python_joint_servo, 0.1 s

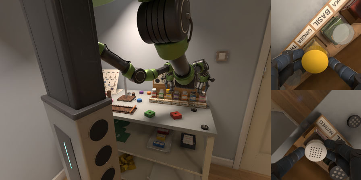R joints -3 45 56 -19 -65 -150, 784 -216 117, 0 0 -100, -91 41 0, 36, tips 0 -28 145, 12 24 147, -12 25 147. L joints -22 45 56 -39 -90 -106, 717 41 117, 1 0 -100, 57 82 0, 43, tips 0 30 146, 12 -30 147, -12 -30 147. Torso joints 629. Base. Camera -277 -403 478, 73 61 -31, 63 -78 -6
right.servo_j([-0.054, 0.791, 0.973, -0.329, -1.141, -2.622])
right.gripper.move(0.036)
right.move_thumb(0.000, -0.028, 0.145)
right.move_index(0.012, 0.024, 0.147)
right.move_middle(-0.012, 0.025, 0.147)
left.servo_j([-0.382, 0.791, 0.972, -0.679, -1.569, -1.859])
left.gripper.move(0.043)
left.move_thumb(0.000, 0.030, 0.146)
left.move_index(0.012, -0.030, 0.147)
left.move_middle(-0.012, -0.030, 0.147)
torso.move(0.629)
base.move(0.000, 0.000, 0.000)

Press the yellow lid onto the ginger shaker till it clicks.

right.servo_j([-0.054, 0.794, 0.998, -0.325, -1.168, -2.632])
right.gripper.move(0.044)
right.move_thumb(0.000, -0.034, 0.145)
right.move_index(0.012, 0.030, 0.147)
right.move_middle(-0.012, 0.030, 0.147)
left.servo_j([-0.381, 0.796, 0.994, -0.679, -1.591, -1.876])
left.gripper.move(0.050)
left.move_thumb(0.000, 0.035, 0.146)
left.move_index(0.012, -0.034, 0.147)
left.move_middle(-0.012, -0.034, 0.147)
